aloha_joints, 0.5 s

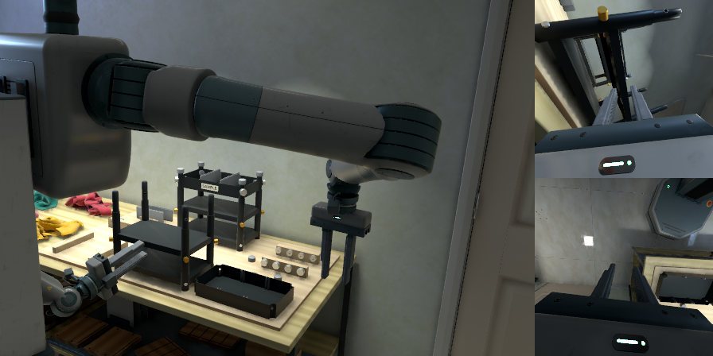R joints 82 71 -106 118 76 -70 -140, 467 -417 1017, 0 0 -100, -16 99 0, 40. L joints -23 23 -40 87 -130 -68 -133, 370 217 906, 96 4 29, -29 -8 96, 32. Torso joints 916. Base. Camera -410 -917 1511, 75 61 -26, 65 -76 5
[-0.404, 0.397, -0.690, 1.521, -2.275, -1.179, -2.328, 0.25, 1.423, 1.237, -1.849, 2.052, 1.320, -1.226, -2.441, 0.31, 0.916, 0.000, 0.000, 0.000]

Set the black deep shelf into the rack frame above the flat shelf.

[-0.404, 0.401, -0.689, 1.519, -2.273, -1.183, -2.319, 0.25, 1.425, 1.232, -1.848, 2.059, 1.317, -1.233, -2.429, 0.31, 0.916, -0.001, 0.008, 0.023]
